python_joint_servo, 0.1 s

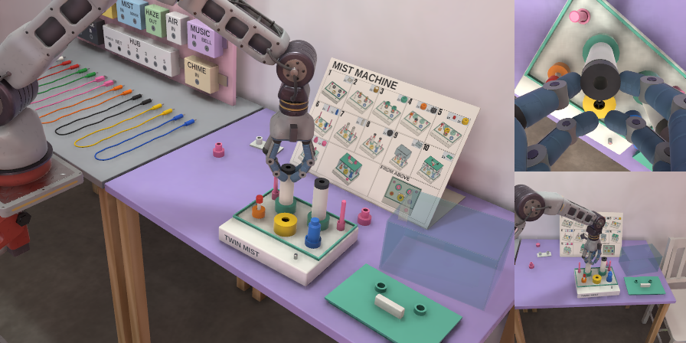R joints 57 42 81 -1 59 -10, 646 -546 916, -1 1 -100, 68 -74 -2, 27, tips 19 -21 147, 18 22 147, -18 11 144, -18 -10 143. Torso joints 363. Base. Camera -265 -1258 1634, 64 56 -53, 67 -74 3
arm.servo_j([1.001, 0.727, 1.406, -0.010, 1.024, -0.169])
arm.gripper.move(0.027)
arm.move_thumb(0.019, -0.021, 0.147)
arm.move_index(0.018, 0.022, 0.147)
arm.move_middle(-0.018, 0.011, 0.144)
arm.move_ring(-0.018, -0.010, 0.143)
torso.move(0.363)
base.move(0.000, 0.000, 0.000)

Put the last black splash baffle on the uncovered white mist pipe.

arm.servo_j([1.001, 0.728, 1.407, -0.010, 1.022, -0.169])
arm.gripper.move(0.028)
arm.move_thumb(0.020, -0.021, 0.147)
arm.move_middle(-0.018, 0.012, 0.144)
arm.move_ring(-0.018, -0.011, 0.143)
